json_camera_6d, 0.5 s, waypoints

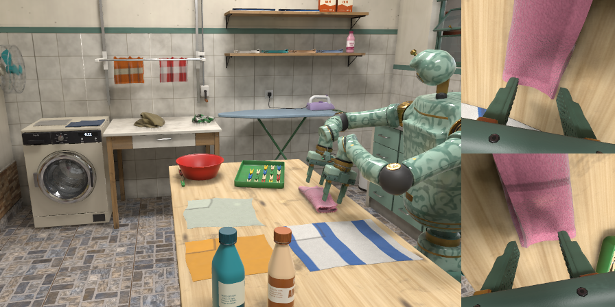R 357 116 1654, -22 95 22, -97 -18 -19, 50. L 379 170 1454, -24 95 21, 96 20 19, 50. Base. Camera 1447, 0 -97 -26
{"right": {"position": [0.357, 0.116, 1.654], "rotation": [0.135, 0.256, -0.957, -0.965, -0.184, -0.185], "gripper": 0.050}, "left": {"position": [0.379, 0.170, 1.454], "rotation": [-0.138, -0.243, 0.960, 0.962, 0.197, 0.189], "gripper": 0.050}, "base": [0.000, 0.000, 0.000]}

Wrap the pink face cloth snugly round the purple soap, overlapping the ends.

{"right": {"position": [0.376, 0.030, 1.653], "rotation": [0.136, 0.258, -0.956, -0.990, -0.005, -0.143], "gripper": 0.110}, "left": {"position": [0.405, 0.094, 1.417], "rotation": [-0.136, -0.247, 0.959, 0.989, 0.015, 0.144], "gripper": 0.110}, "base": [0.000, 0.000, 0.000]}
